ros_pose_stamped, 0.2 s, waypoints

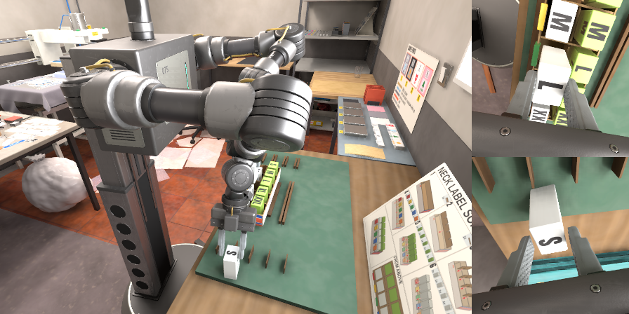R 352 -272 93, 0 -38 -93, 100 1 -1, 42. L 355 64 165, 0 1 -100, 99 -13 0, 33. Base. Camera 462 -705 648, -18 84 -51, 98 21 -1
right_pose: {position: {x: 0.3523, y: -0.2716, z: 0.0931}, orientation: {x: 0.691, y: 0.697, z: -0.137, w: 0.135}}
right_gripper: {position: 0.0422}
left_pose: {position: {x: 0.3548, y: 0.0642, z: 0.1647}, orientation: {x: -0.753, y: -0.658, z: -0.001, w: 0.003}}
left_gripper: {position: 0.0332}
base: {forward: 0.0000, left: 0.0000, turn_left: 0.000}

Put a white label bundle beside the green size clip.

right_pose: {position: {x: 0.3526, y: -0.2716, z: 0.0930}, orientation: {x: 0.691, y: 0.697, z: -0.138, w: 0.135}}
left_pose: {position: {x: 0.3562, y: 0.0647, z: 0.1296}, orientation: {x: -0.752, y: -0.659, z: -0.002, w: 0.006}}
left_gripper: {position: 0.0235}
